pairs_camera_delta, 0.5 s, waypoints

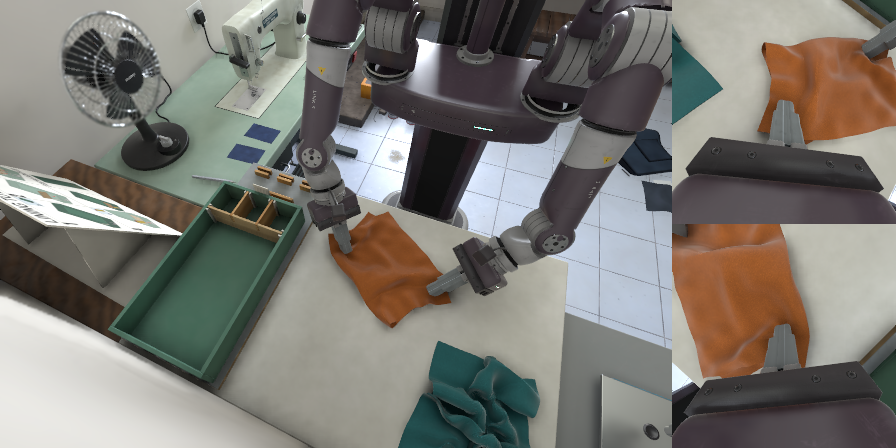R 20 48 729, 25 83 50, -89 40 -21, 0. L 200 131 665, -71 53 47, -24 -80 55, 0. Base. Camera 657, -4 -54 -84

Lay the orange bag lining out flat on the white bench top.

R: position x=-22 y=+58 z=-33 rotation rx=-0.2 ry=-0.2 rz=+0.3 grip=+1 | L: position x=+10 y=-55 z=+40 rotation rx=+0.5 ry=-3.7 rz=-9.0
